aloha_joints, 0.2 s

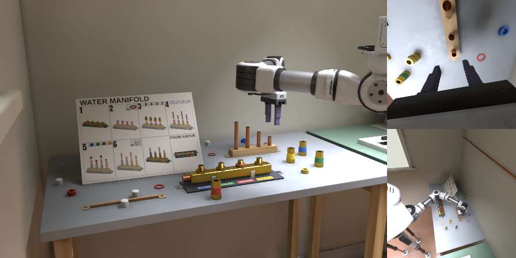R joints -14 92 89 90 87 91 38, 714 -292 953, 0 0 -100, 91 -43 0, 50. Torso joints 671. Base. Camera -32 1021 1292, 65 -72 -24, -75 -66 -2
[-0.238, 1.613, 1.550, 1.576, 1.525, 1.592, 0.671, 0.45, 0.671, 0.000, 0.000, 0.000]

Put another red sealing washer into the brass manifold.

[-0.100, 1.589, 1.574, 1.359, 1.544, 1.565, 0.769, 0.45, 0.671, 0.000, 0.000, 0.000]
